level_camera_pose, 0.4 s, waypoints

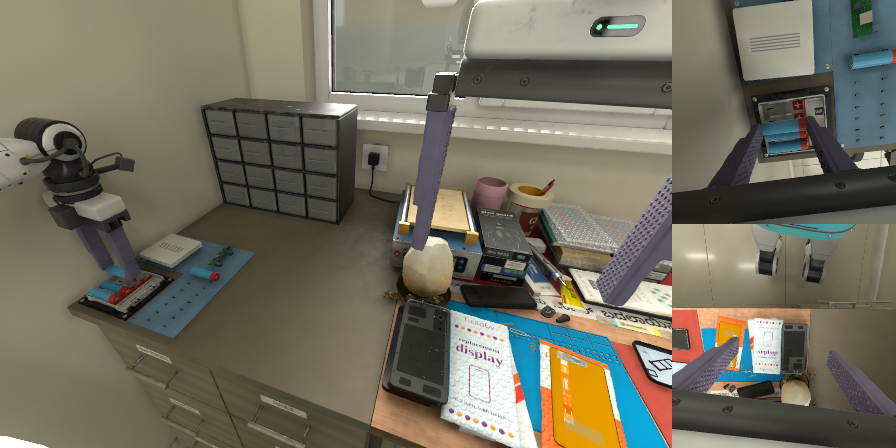R 141 143 178, 0 100 0, -89 0 46, 128. L -443 376 429, -4 100 1, 94 4 -33, 64. Base. Camera 429, 0 53 84, 100 0 0
R535536295500600500411500546128 L389594357496600501594504467064 B500500500

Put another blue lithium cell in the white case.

R535535295 L389598357496600501594504467058
